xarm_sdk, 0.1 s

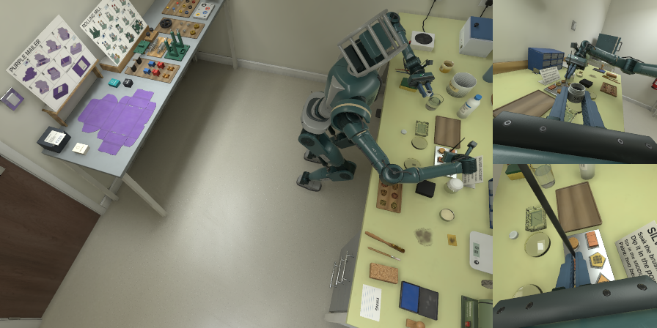R 553 -185 884, 0 69 -72, 100 0 1, 5. L 401 85 975, 43 -90 -6, -90 -43 0, 24. Base. Camera -57 -1132 2184, -22 42 -88, 94 32 -8
right.set_servo_cartesian([553.4, -185.3, 884.0, 179.5, -43.7, 90.4])
right.set_gripper_position(36)
left.set_servo_cartesian([401.2, 85.5, 975.1, 179.9, -86.7, -64.4])
left.set_gripper_position(188)
base.move(0.0, 0.0, 0.0)

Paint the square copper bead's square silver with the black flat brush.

right.set_servo_cartesian([540.4, -185.4, 884.0, 179.6, -43.7, 90.3])
right.set_gripper_position(4)
left.set_servo_cartesian([401.0, 85.3, 975.2, 180.6, -86.7, -65.1])
left.set_gripper_position(1)
base.move(0.0, 0.2, 0.0)
